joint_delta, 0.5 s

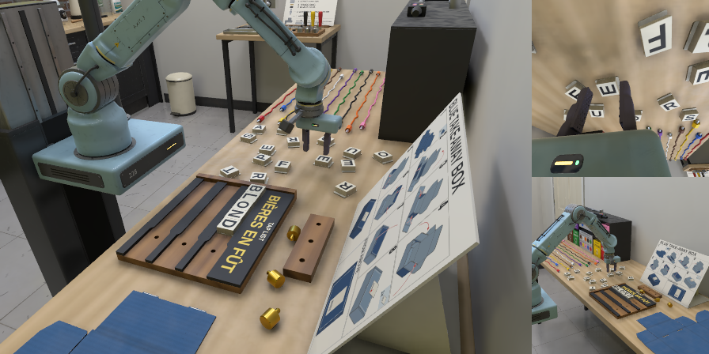R joints -11 46 0 89 -14 52 -87, 623 113 59, 0 0 -100, -100 9 0, 42. Torso joints 512. Base. Camera 868 -736 473, -34 80 -49, 93 38 -4

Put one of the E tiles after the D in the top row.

R470529497465501507529500
